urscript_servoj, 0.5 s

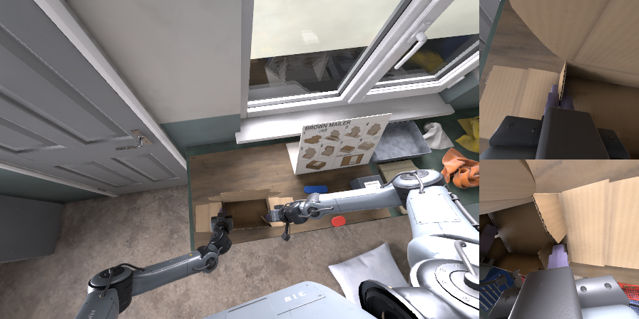R joints 35 51 -107 101 -11 -21 124, 225 -166 45, 9 41 -91, -19 -89 -41, 0. L joints 24 23 -108 83 38 -51 65, 320 39 33, 61 -14 -78, -21 -98 1, 7. Torso joints 707. Base. Head -17 69. Camera 214 -16 964, 35 -10 -93, -29 -96 0
servoj([0.6094, 0.8940, -1.8707, 1.7627, -0.1874, -0.3710, 2.1592]) # right
rq_move(255) # right
servoj([0.4237, 0.3974, -1.8885, 1.4485, 0.6576, -0.8921, 1.1286]) # left
rq_move(237) # left
set_torso([0.707])
set_base([0.000, 0.000, 0.0000])
set_head([-0.2893, 1.2008])

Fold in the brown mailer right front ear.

servoj([0.5876, 0.8315, -1.8846, 1.7795, -0.1616, -0.4498, 2.1749]) # right
rq_move(254) # right
servoj([0.4155, 0.3928, -1.8942, 1.4267, 0.6521, -0.8765, 1.1358]) # left
rq_move(254) # left
